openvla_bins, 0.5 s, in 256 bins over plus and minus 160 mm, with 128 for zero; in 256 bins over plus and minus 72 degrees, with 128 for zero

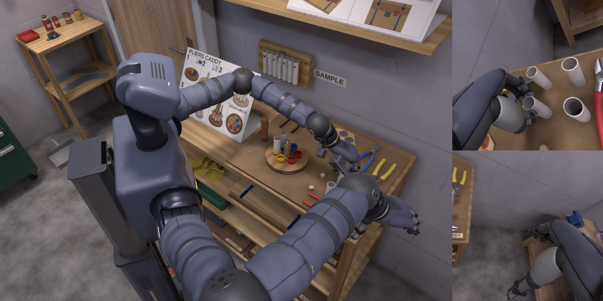R 351 177 770, 9 71 70, 96 -25 13, 96, tips 15 -12 123, 21 106 124, 4 106 125, -13 107 122, -28 104 102. L 408 76 1176, 9 71 70, -96 -11 24, 17, tips 15 -32 123, 25 -66 125, 5 -62 124, -10 -40 63, -21 -39 57. Base. Camera 1004, -9 -71 -70

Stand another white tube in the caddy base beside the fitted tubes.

128 128 128 128 128 128 255 128 128 128 128 128 128 128 128 128 128 128 128 128 128 128 127 122 122 128 128 128 6 126 139 133 128 124 129 129 123 131 128 128 124 128 128 126 128 128 128
